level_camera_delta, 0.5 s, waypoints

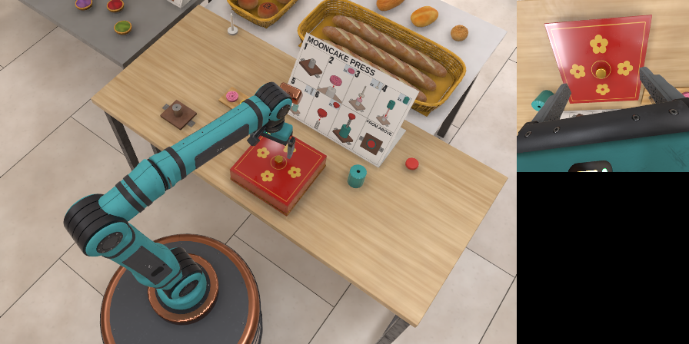R 19 1336 847, 0 100 0, -89 0 45, 110. Base. Camera 1536, -1 87 49, 100 2 0

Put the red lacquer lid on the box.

done
